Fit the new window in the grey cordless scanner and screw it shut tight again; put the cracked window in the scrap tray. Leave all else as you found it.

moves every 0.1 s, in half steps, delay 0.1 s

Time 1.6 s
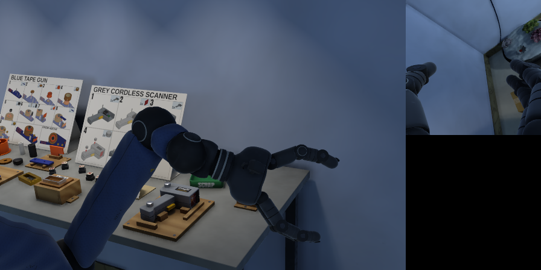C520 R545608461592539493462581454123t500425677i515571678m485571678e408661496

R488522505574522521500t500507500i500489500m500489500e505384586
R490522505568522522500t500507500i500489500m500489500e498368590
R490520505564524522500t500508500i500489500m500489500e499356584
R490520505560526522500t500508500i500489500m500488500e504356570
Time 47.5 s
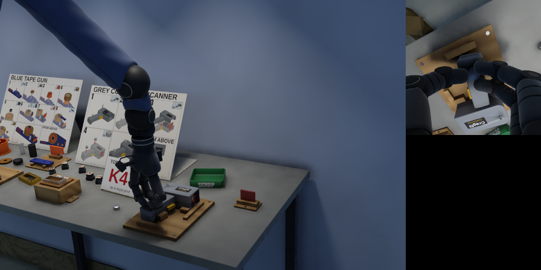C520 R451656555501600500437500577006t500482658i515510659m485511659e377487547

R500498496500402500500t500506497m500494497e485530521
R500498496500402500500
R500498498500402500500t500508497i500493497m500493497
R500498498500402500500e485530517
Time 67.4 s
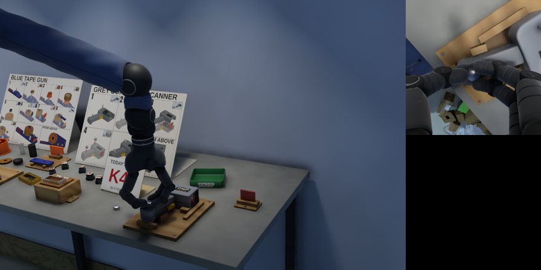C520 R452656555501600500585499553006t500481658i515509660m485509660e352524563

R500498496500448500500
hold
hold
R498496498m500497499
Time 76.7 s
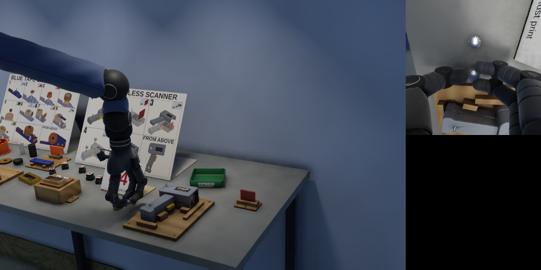C520 R433665573501600499548500588006t500482658i515510660m485509660e333532560

R498528496t500504498i500496498
R500512498i500497498m500497498
hold
Rm500497499
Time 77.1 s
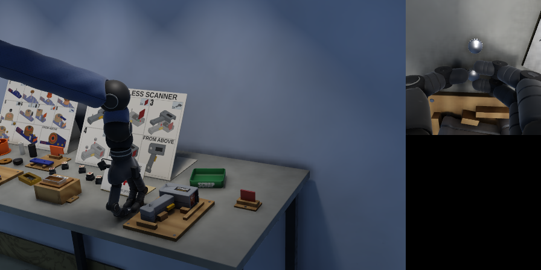C520 R432670573501600500548500588006t500481658i515510660m485509660e334538562

Ri500496498
Rt500504498i500497498m500497499
Rt500501500i500499500m500499500
R498498498t500499500i500501500m500501500
Rt500498500i500502500m500502500
R498494498t500497500i500504500m500504500
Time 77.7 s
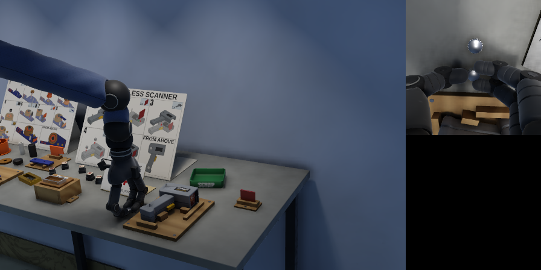C520 R432670573501600500548500588007t500481658i515510660m485510660e334538562

R498476498t500496500i500505500m500505500
R500454498t500489501i500516500m500516500
R504426498500508500500t500492501i500513500m500514500e505452490
R508410497500520500500t500497500m500510500e511434485
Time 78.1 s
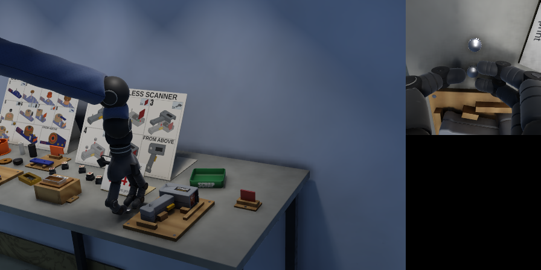C520 R432666573501600500548499588018t500476658i515516660m485516660e333535561

R522408497500548500500i500503500
R536422496500574500500
R546444497500590500500e552448497
R548462499500594500500e556454498
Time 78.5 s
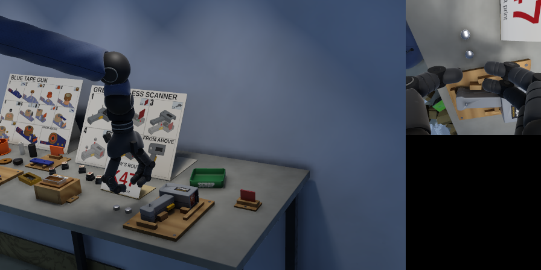C520 R437648572501600501574499568031t500472658i515526660m485526660e336521558

R546474497502594500500
R546480497502594500500
R546486495500596500500e560474502
R546492495500596500500e564476502
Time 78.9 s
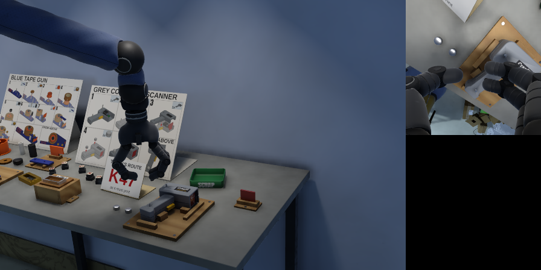C520 R447643572501600501600499505031t500473658i515526660m485526660e347512557

R546494497502594500500e562476500
R546494497500594500500e562480500
R546492497500596500500e562480498
R546494497500594498500e562478494
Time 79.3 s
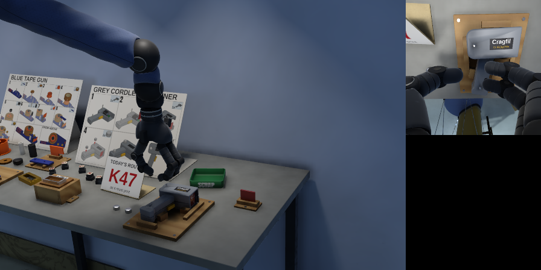C520 R458642572500600500579500439031t500473658i515526660m485526660e360505557

R546496495502596498500e564476492
R548494495502596498500e566478492
R546494497500594500500e566480492
R544494497500594500500e567480488
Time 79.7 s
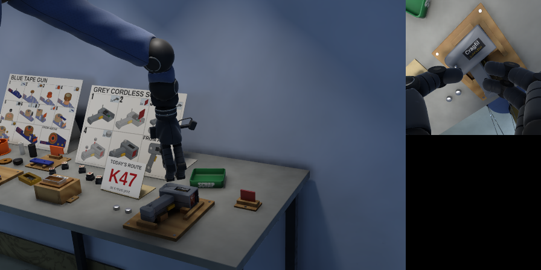C520 R468642572500600500521500402031t500473658i515526660m485526660e373499555

R540494497500584498500e561482486
R534494498500570498500
R518494497502540498500
R506496496502514500500
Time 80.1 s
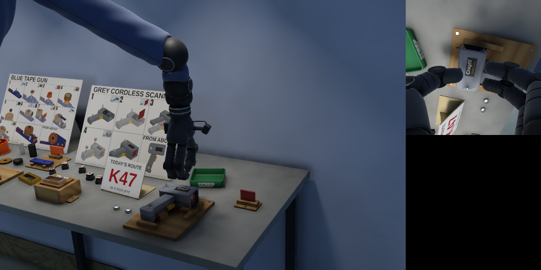C520 R477641572500600499461499408031t500473658i515526660m485526660e385494551

hold
R498496498
R498496498500500498500
hold
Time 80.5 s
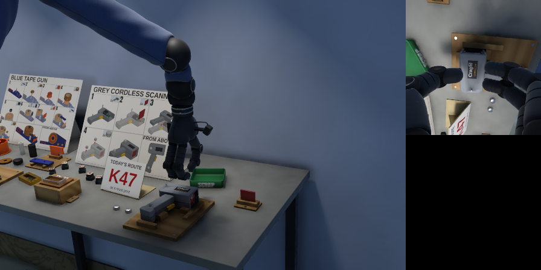C520 R478641571500600500455500411031t500473658i515526660m485526660e386493551

Rt500498503i500502503m500502503
Rt500488512i500516513m500516513
Rt500461521i500539520m500539520
Rt500447517i500550516m500550516
